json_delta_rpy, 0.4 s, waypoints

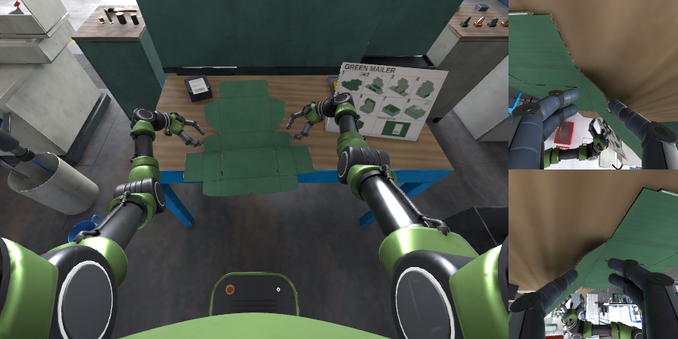R 744 -169 889, -20 63 -75, -93 -36 -6, 40, tips 0 -29 146, 12 28 147, -12 28 147. L 714 239 883, -7 -73 -67, 100 -6 -4, 40, tips 0 29 145, 12 -28 147, -12 -28 146. Base. Head 0 58. Camera 105 0 1597, 53 0 -85, 0 -100 0

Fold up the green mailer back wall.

{"right": {"position": {"x": 19.3, "y": 1.4, "z": -7.8}, "rotation": {"roll": 3.3, "pitch": 9.6, "yaw": -15.7}, "thumb": {"thumb_x": 0.0, "thumb_y": 0.1, "thumb_z": 0.0}, "index": {"index_x": 0.0, "index_y": 1.2, "index_z": -0.1}, "middle": {"middle_x": 0.0, "middle_y": 1.2, "middle_z": -0.1}}, "left": {"position": {"x": 11.0, "y": 4.8, "z": -1.9}, "rotation": {"roll": -5.5, "pitch": 7.6, "yaw": 0.9}, "grip": 0.32, "thumb": {"thumb_x": 0.0, "thumb_y": 0.3, "thumb_z": 0.0}, "index": {"index_x": 0.0, "index_y": -0.4, "index_z": 0.1}, "middle": {"middle_x": 0.0, "middle_y": 0.1, "middle_z": 0.2}}, "base": {"forward": 0.1, "left": 0.0, "turn_left": 0.0}, "head": {"pan": -0.1, "tilt": 0.0}}
